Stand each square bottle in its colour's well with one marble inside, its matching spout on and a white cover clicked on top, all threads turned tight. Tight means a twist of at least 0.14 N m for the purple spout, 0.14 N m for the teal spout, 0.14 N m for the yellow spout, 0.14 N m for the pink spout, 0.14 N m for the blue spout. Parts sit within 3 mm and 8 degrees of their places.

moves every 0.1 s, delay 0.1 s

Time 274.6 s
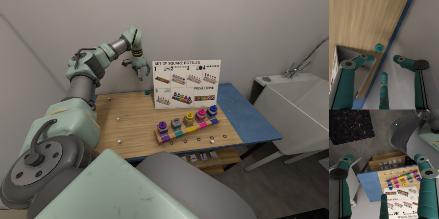C547 R583529251500600500416500554142t500418647i571541647m429541647e604481184 L462597419499599516414491550050t500531647i530483647m471483646e428548349 E532547

Lt500477489
Lt500478488
Lt500480486
Lt500484488
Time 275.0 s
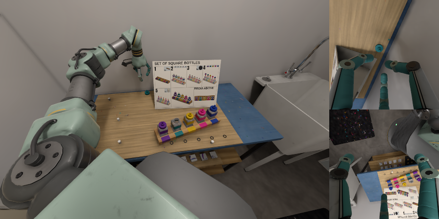C547 R583529251500600500416500554142t500418647i571541647m429541647e604481184 L462597419499599516414491550035t500505637i531482647m469482646e428548349 E532547

Lt500486489
Lt500488491
Lt500489491
Lt500489486
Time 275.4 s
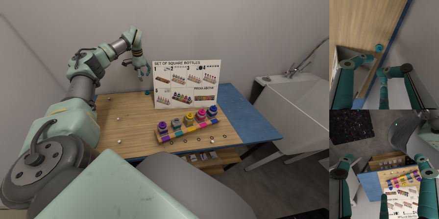C547 R583529251500600500416500554142t500418647i571541647m429541647e604481184 L462597419499599516414491550040t500488625i531482647m469482646e428548349 E532547

Lt500488486
Lt500492489
Lt500496493
L500501499500499500500t500499496
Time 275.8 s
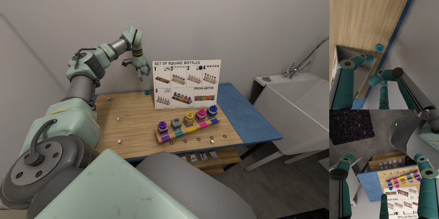C547 R583529251500600500416500554142t500418647i571541647m429541647e604481184 L462597419499599516414491550049t500474609i531482647m469482646e428548349 E532547

L501513502499496500500t500499496
L502529506498494499500t500500496
L502550508498494499500t500500496
L501565507499495500500t500500496
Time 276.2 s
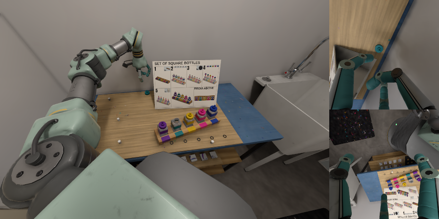C547 R583529251500600500416500554142t500418647i571541647m429541647e604481184 L463600420499599515412492547050t500473604i531482647m469482646e430550350 E532547

L501567504499497500500t500500496
L500557501500498500500t500500498
L500537499
hold
